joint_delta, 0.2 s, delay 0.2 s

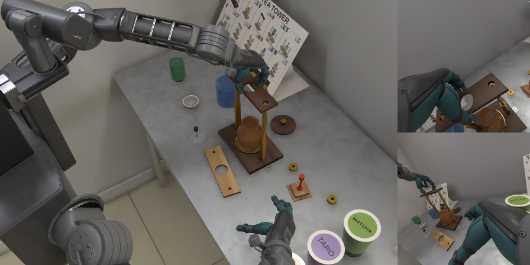R joints 126 124 -131 126 -66 45 -166, 391 -351 1003, 7 82 -57, 100 -9 0, 96, tips 15 -12 123, 21 106 124, 4 106 125, -13 107 122. L joints 107 5 -102 69 -101 63 -124, 645 -88 1085, 0 0 -100, -97 24 0, 51, tips 15 -13 124, 24 -79 125, 6 -79 125, -10 -44 56. Torso joints 331. Base. Camera -23 -696 2010, 38 50 -78, 73 -68 -8

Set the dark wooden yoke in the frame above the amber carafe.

R500500500500500500501500 L492500494504492493507485t502477496i499511498m499510497r500500500 B500500500
